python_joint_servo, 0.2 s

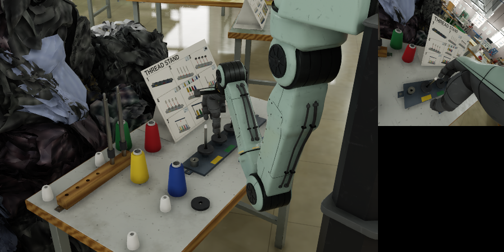R joints 28 6 129 -5 -98 6, 505 -218 943, 2 -1 -100, 82 -58 2, 71, tips 19 11 149, 31 101 150, 8 101 150, -13 48 80. Torso joints 638. Camera -336 761 1695, 60 -62 -51, -72 -69 -1
arm.servo_j([0.481, 0.112, 2.257, -0.080, -1.706, 0.097])
arm.gripper.move(0.071)
arm.move_thumb(0.019, 0.011, 0.149)
arm.move_index(0.031, 0.101, 0.150)
arm.move_middle(0.008, 0.101, 0.150)
arm.move_ring(-0.013, 0.048, 0.080)
torso.move(0.638)

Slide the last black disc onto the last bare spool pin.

arm.servo_j([0.348, 0.028, 2.318, -0.259, -1.727, 0.306])
